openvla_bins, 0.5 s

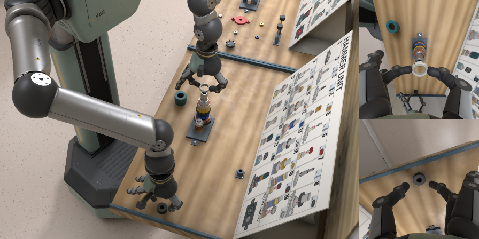R -50 240 1221, 0 62 78, -85 -41 33, 42, tips 0 -31 145, 23 98 133, 0 29 147, -23 100 131. L 76 -96 1309, 0 62 78, 93 30 -24, 28, tips 0 25 129, 23 -79 144, 0 -20 130, -23 -79 145. Camera 1945, 0 -62 -78

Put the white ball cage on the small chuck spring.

128 128 128 128 128 128 84 128 128 128 128 128 128 128 128 128 128 128 128 128 146 153 125 132 124 26 128 128 128 128 128 128 128 128 128 128 128 128
